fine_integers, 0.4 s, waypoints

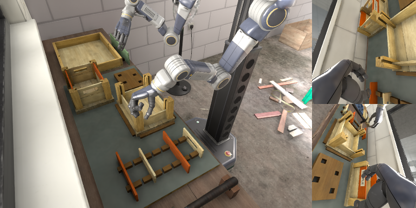R 455 -350 1027, 36 -19 -91, 46 89 0, 61, tips 15 9 124, 24 84 126, 6 84 125, -10 40 66, -22 39 60. L 578 162 985, 31 27 -91, -64 77 1, 24, tips 15 -27 124, 24 -66 125, 6 -66 125, -10 -40 66, -21 -39 59. Base. Camera 783 668 1550, -34 -65 -68, -88 48 -1
45464,-34984,102726,6384,26531,-1388,6055,1489,884,12414,2395,8444,12565,626,8434,12484,-971,4037,6590,-2155,3905,5972,57793,16168,98529,-9302,25804,2113,2391,1459,-2696,12396,2366,-6596,12523,632,-6578,12471,-973,-3986,6644,-2104,-3931,5914,0,0,0

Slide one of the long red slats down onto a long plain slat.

45478,-34984,102721,6382,26531,-1400,6044,1496,895,12417,2393,8463,12565,620,8364,12474,-974,3987,6628,-2138,3906,5984,62985,20643,98317,-14815,23134,3381,2412,1465,-2678,12397,2364,-6602,12522,630,-6585,12468,-978,-3978,6646,-2078,-3935,5918,-2,1,0
